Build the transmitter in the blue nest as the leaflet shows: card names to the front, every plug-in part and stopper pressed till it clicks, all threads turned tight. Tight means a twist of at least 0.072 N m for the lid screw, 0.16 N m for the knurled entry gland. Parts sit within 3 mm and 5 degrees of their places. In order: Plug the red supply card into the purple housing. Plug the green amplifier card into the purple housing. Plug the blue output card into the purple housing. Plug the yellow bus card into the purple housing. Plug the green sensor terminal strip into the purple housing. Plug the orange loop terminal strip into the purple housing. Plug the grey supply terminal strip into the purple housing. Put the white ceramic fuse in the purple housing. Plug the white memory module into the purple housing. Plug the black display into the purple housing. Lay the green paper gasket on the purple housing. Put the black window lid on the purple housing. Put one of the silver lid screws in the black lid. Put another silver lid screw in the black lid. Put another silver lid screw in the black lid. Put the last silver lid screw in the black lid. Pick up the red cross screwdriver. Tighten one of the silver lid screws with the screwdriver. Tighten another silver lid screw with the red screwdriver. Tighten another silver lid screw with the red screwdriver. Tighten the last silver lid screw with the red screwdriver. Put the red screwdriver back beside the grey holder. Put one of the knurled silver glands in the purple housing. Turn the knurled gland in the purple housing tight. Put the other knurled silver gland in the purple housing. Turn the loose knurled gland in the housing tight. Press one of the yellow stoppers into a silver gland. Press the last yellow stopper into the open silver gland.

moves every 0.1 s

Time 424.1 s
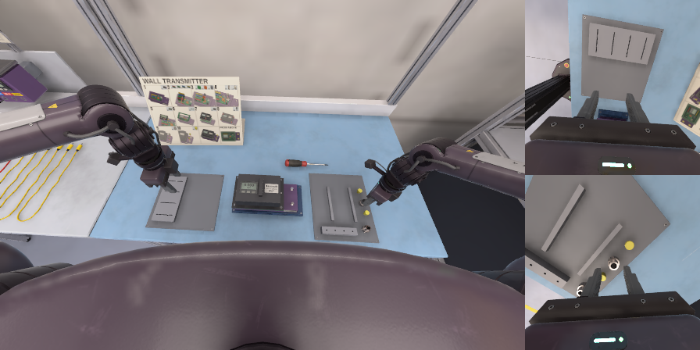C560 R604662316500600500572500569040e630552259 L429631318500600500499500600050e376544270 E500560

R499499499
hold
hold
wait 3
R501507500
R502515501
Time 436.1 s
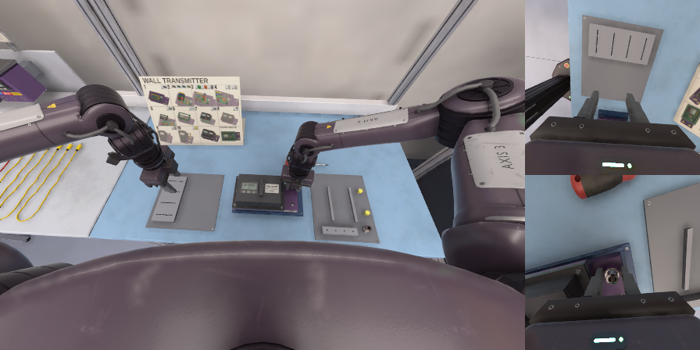C560 R532664328500600500597500477032e589551308 L429631318501600500499500600050e377544270 E500560

R501500499500441500500e494495503
R501500499500441500500e497499502
R501499499500442500500e498500501
R501499499500442500500e499500501
R500499499500441500500e501504500 Le501500503
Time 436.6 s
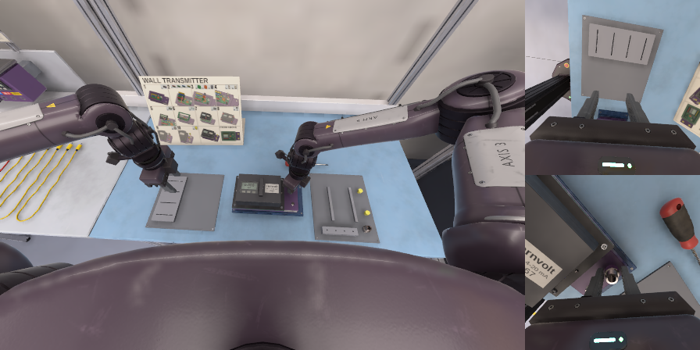C560 R532664328501600500554499584032e587549308 L429631318501600500499500600050e377544270 E500560

R500500499499441500500
R501500499499441500500e499501500 Le502500503
R501499499500445500468
R502499498500466500500
R501499499500488500500
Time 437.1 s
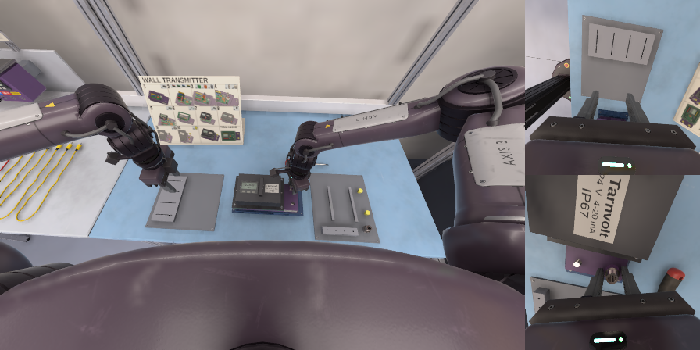C560 R532663328501600500472500596032e587548308 L429630318501600500499500600050e377543270 E500560

hold
hold
hold
R501500499500504500500
R501500499500525500500
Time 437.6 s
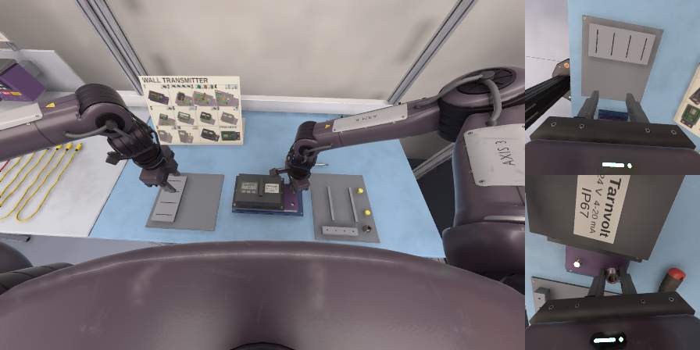C560 R532663328501600500478500597025e587548308 L429630318501600500499500600050e377543270 E500560

R501500499501548500500
R501500499501557501500
R501500500501559501500
R501500500501559500500
R501500500501559500500
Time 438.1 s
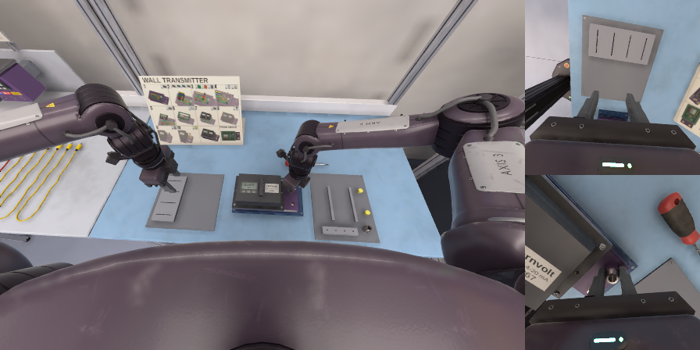C560 R532664328500600500568500573025e591556306 L429630318501600500499500600050e377543270 E500560

R501500500501559500500
R501500500501559500500e501512497
R501500500501559500500
R502500500501559500500
R502500500501559500500
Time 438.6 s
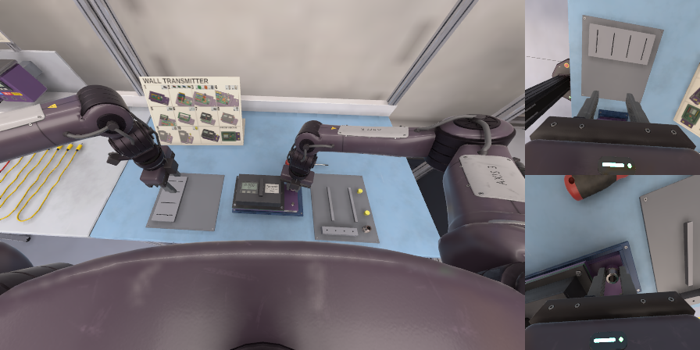C560 R532664328500600500592500461025e594565303 L429631318501600500499500600050e377543270 E500560

R502500500500559500500
R502500500500559500500e500510497
R502500500501559499500
R502500500501559499500e499503500
R503500499500559500500e498501501
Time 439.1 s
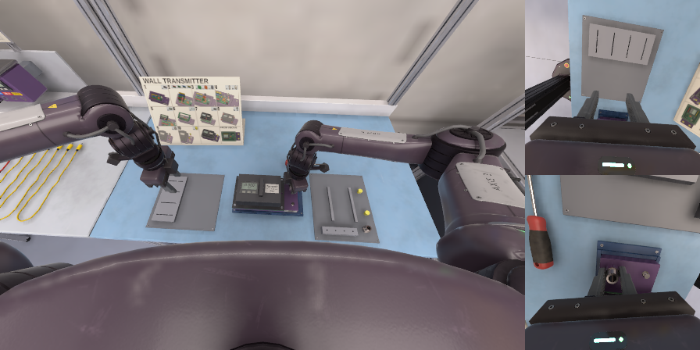C560 R532664328500600500504500400025e595570301 L429631318501600500499500600050e377543270 E500560

R502500499501559500500e499499501
R503500499501559500500e498500501
R502500499500559500500e498500501
R502500499500559500500e498500501
R502500499501559500500
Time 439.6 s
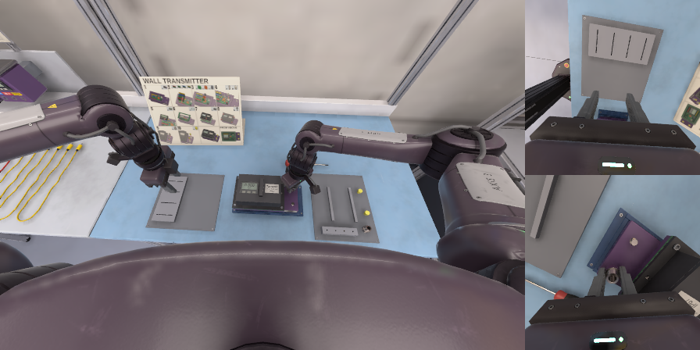C560 R532665329500600500418500443025e595570301 L429631318501600500499500600050e377543270 E500560

R502500498500555500500
R502500498500534500500
hold
hold
hold
R502500498500500500510
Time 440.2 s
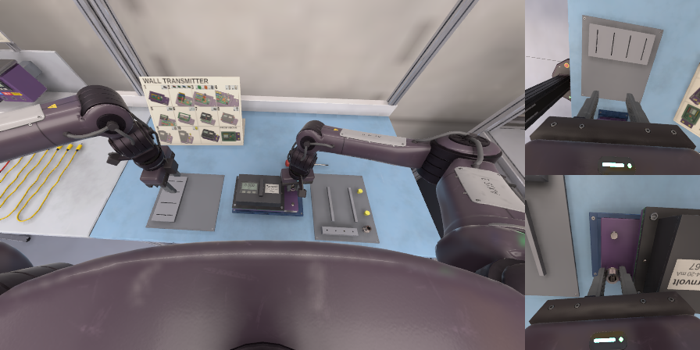C560 R532665328500600500400500493025e596573300 L429631318501600500499500600050e377544270 E500560

R502500498500500500507
hold
hold
hold
R500499499
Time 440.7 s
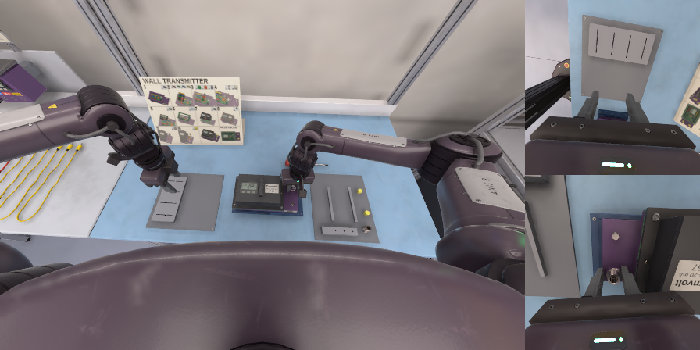C560 R532665328500600500400500493032e596573300 L429631318501600500499500600050e377544270 E500560

R500499499500486500500e496493505
R500499499500462500500
R500499499500446500500
R500499499500442500500
R501499499500441500500e495488506
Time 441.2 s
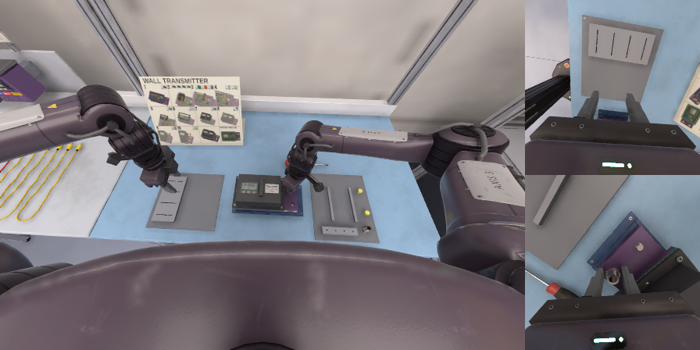C560 R532664328500600500437500422032e595568302 L429631318501600500499500600050e377544270 E500560

R501500499500441500500
R501499499500441500500
R501499499500441500500e494488506
R501499499500441500500
R501500499500441500500
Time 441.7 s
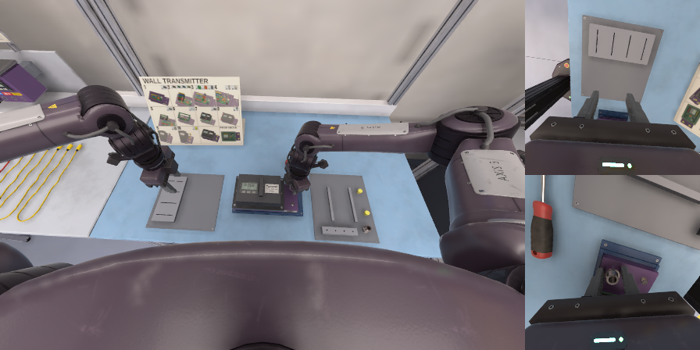C560 R532665328500600500543500410032e593561304 L429631318501600500499500600050e377544270 E500560

R501500499500441500500e493485506
R501499499500441500500
R500499499500441500500
R500499499500442500500
R501499499500441500500e489483506
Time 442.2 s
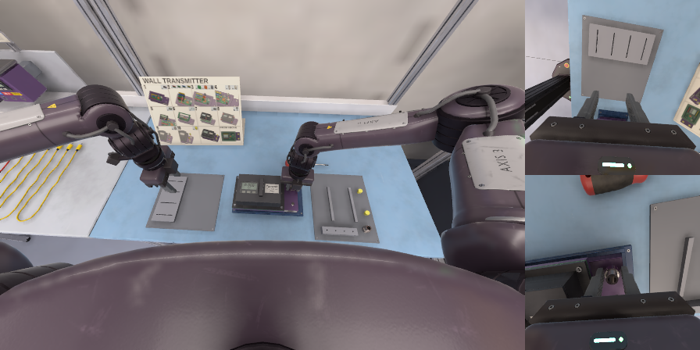C560 R532665328500600500599500488032e590554307 L429631318501600500499500600050e377543270 E500560

R501499499500441500500e490487505
R501499499500442500500e495497501 Le503496504
R500499499500441500500e500503500 Le502495504
R501500499500441500500
R502501498499441500500e497499502
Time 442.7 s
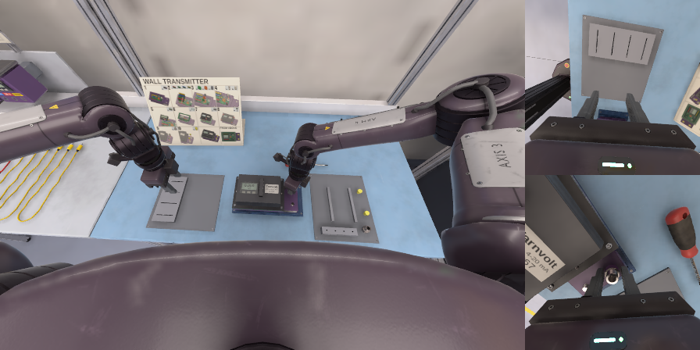C560 R532665328501600500544499590032e587550308 L429632318501600500499500600050e377543270 E500560

R500499499500441500500e499502501
R501499499500441500500e499501501
R501499500500455500468e499501501
R501500499500478500500
hold
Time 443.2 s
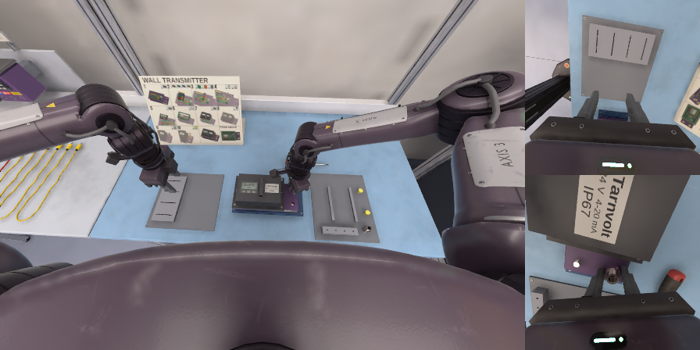C560 R532664328501600500470500595032e587549308 L429630318501600500499500600050e377543270 E500560

hold
hold
hold
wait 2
R501499499500514500500
R501499499500537500500
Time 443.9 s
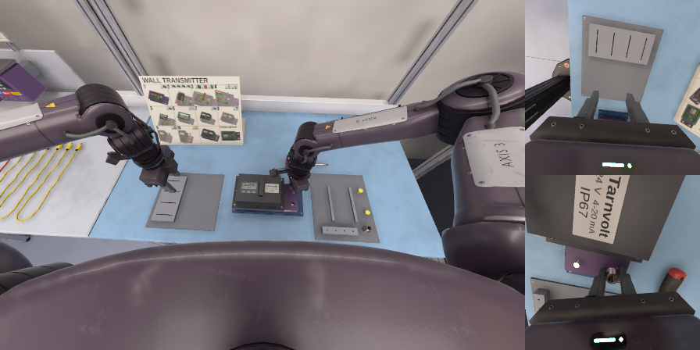C560 R532664328501600500479500598023e588550308 L429631318501600500499500600050e377543270 E500560

R501499499500553500500
R501499499500559500500
R501499499501559500500
R501499500501558500500
R501499500501559500500
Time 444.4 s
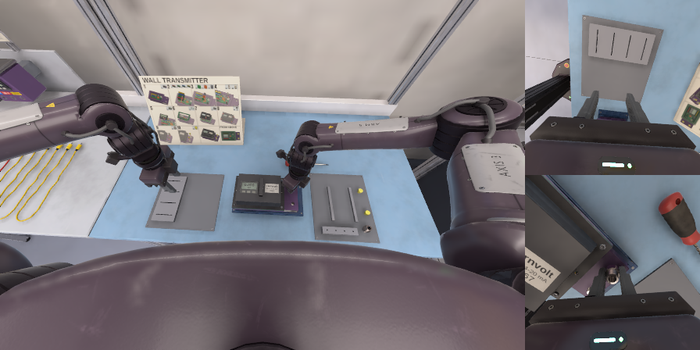C560 R532664328501600500568500574023e592559305 L429630318501600500499500600050e377543270 E500560

R501499500501559500500
R501499500501559500500
R501499500501559500500e502511496
R502499500501559500500
R502499500501559499500
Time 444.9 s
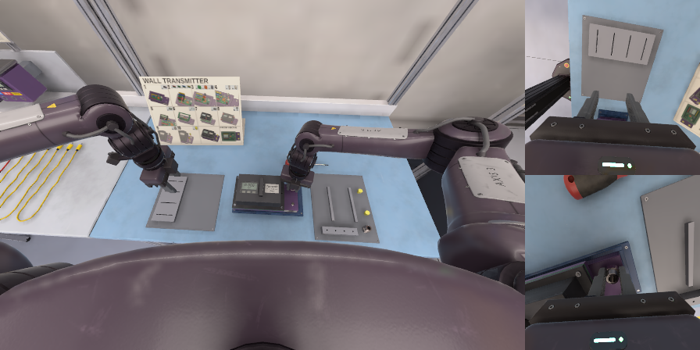C560 R532665328500600499592500461023e595567302 L429631318501600500499500600050e377543270 E500560

R502499500501559499500
R502499500501559499500e500507498
R502499500501559499500e497499502
R503499499501559499500
R503499499501559499500e499499501
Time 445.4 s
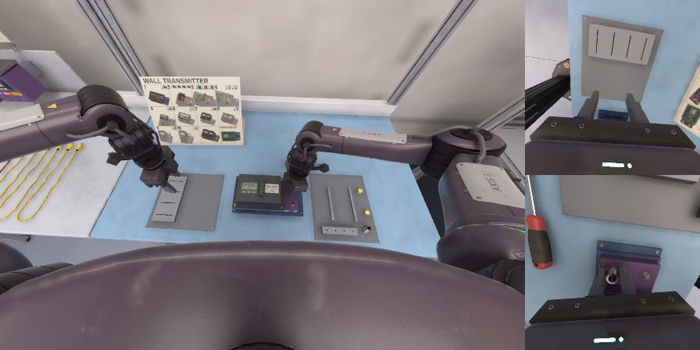C560 R532665328500600500516500401023e596570301 L429631318501600500499500600050e377543270 E500560

R503499499500559499500e498498502
R502499499500559499500e497499502
R502499499500559499500e498501501
R502499498500559499500e498498502
R502499498500558499500e498498502
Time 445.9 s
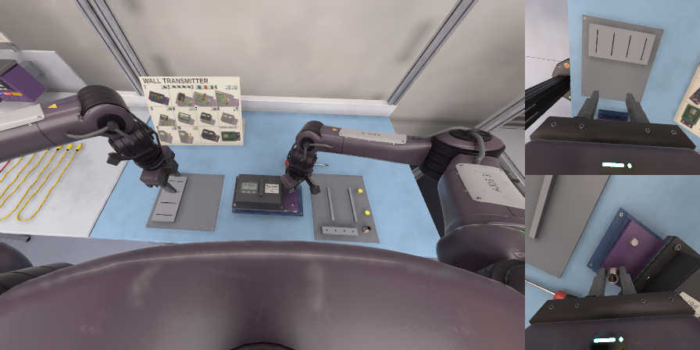C560 R532665328500600500412500453023e595570301 L429631318501600500499500600050e377543270 E500560

R502499498500545499500
R502499498500522499500
hold
hold
R502499498500500499510
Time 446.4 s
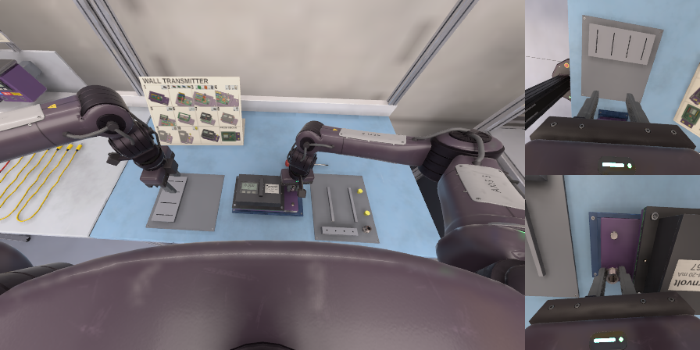C560 R532665328500600500400500493023e595571300 L429631318501600500499500600050e377543270 E500560

R502499498500500499509
hold
hold
hold
R500500499500499500500
